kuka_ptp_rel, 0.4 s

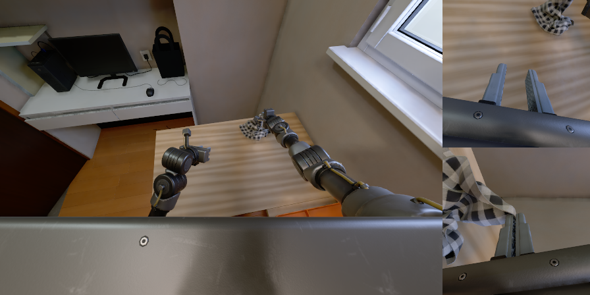R joints 42 10 -31 33 -1 -11 -63, 803 -272 151, 87 4 -50, 49 9 86, 2. L joints -1 1 -27 128 4 -81 9, 464 75 278, 64 -30 -71, -29 -95 14, 28. Torso joints 943. Base. Head 0 58. Camera 120 0 844, 53 0 -85, 0 -100 0

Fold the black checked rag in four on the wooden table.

R: PTP_REL {A1 -6.25, A2 5.00, A3 -0.95, A4 28.06, A5 1.34, A6 -21.30, A7 -0.70}
R: GRIP(3.9)
L: PTP_REL {A1 -0.38, A2 -0.98, A3 0.98, A4 -0.19, A5 -0.06, A6 0.06, A7 -1.33}
